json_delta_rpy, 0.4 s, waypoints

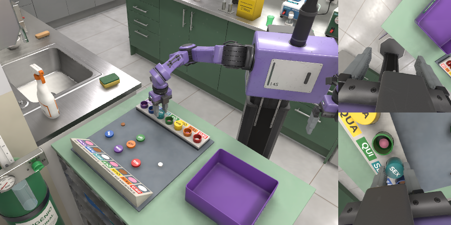R 219 -542 954, 0 0 -100, 72 -70 0, 37. L 486 45 1206, 0 0 -100, 0 -100 0, 94. Base. Camera 1192 -340 1845, -73 -12 -67, -17 98 1

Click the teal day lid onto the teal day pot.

{"right": {"position": {"x": 0.1, "y": 0.0, "z": -12.8}, "rotation": {"roll": 0.2, "pitch": 0.1, "yaw": 0.0}, "grip": 0.31}, "left": {"position": {"x": 0.5, "y": -0.7, "z": -0.5}}, "base": {"forward": 0.2, "left": 0.0, "turn_left": 0.0}}
